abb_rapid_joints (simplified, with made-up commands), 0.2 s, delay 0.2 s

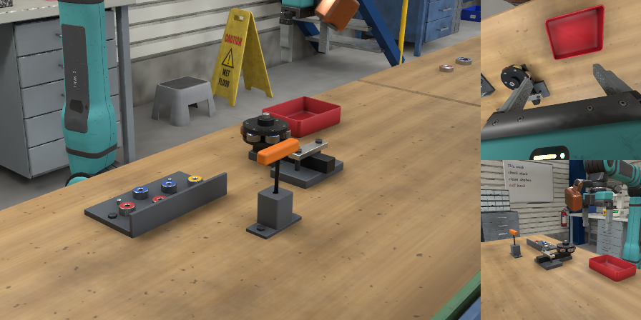R joints -19 -6 95 0 91 19, 569 171 182, 0 0 -100, 0 100 0, 110. Camera 1378 -882 483, -63 68 -38, 73 69 1
MoveAbsJ [-18.7,-5.7,95.1,0.0,90.6,18.7], v10, fine, tool0;
g_MoveTo 110.0;

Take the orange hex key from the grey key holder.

MoveAbsJ [-16.6,-5.1,94.4,0.0,90.7,16.6], v80, fine, tool0;
